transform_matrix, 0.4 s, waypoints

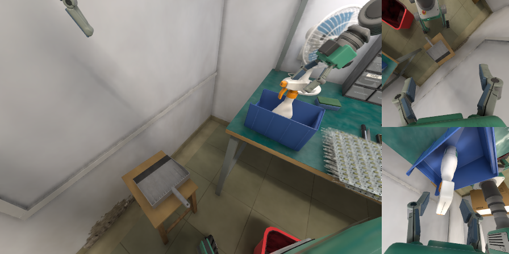R 444 -547 971, 14 49 -86, -96 28 1, 65. L 462 104 1156, 0 0 -100, 0 100 0, 116. Base. Camera 120 -31 1225, 68 -23 -70, -33 -94 0
right matrix: -0.245 -0.960 0.138 0.444 -0.828 0.281 0.485 -0.547 -0.504 0.005 -0.863 0.971; gripper: 0.065
left matrix: -1.000 0.000 -0.001 0.462 0.000 1.000 0.002 0.104 0.001 0.002 -1.000 1.156; gripper: 0.116
base: 0.000 0.000 0.000

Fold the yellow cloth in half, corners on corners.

right matrix: -0.244 -0.960 0.139 0.438 -0.826 0.281 0.488 -0.567 -0.507 0.004 -0.862 1.024
left matrix: -1.000 0.000 0.000 0.462 0.000 1.000 0.001 0.104 0.000 0.001 -1.000 1.156
